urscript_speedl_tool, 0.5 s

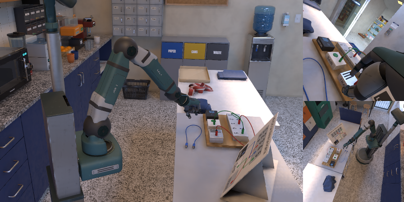R 232 681 1474, 15 96 24, 87 -24 43, 15, tips 15 25 124, 15 68 125, 6 43 75. Base. Camera 855, 0 38 93, 100 -1 0

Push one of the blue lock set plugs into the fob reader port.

speedl(in_tool([-0.039, -0.081, 0.065, 0.15, 0.30, 0.55]), a=5)
rq_move(214)
set_thumb([0.000, 0.000, 0.000])
set_index([0.000, 0.000, 0.000])
set_middle([0.000, 0.000, 0.000])
set_base([0.000, 0.000, 0.000])
